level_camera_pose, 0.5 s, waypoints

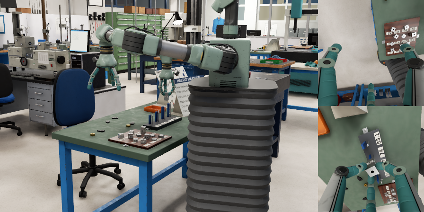R 49 410 2235, 0 100 0, 15 0 -99, 24, tips 0 -19 147, 18 10 146, -17 10 146. L -239 279 1692, 0 100 0, 22 0 97, 142, tips 0 82 147, 71 -41 147, -71 -41 147. Base. Camera 582, 0 22 98, 100 -1 0
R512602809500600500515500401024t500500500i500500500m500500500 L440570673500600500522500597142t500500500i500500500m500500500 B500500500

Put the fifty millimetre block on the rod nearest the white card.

R519605819500600500495500400010t500511495i486492493m513491493
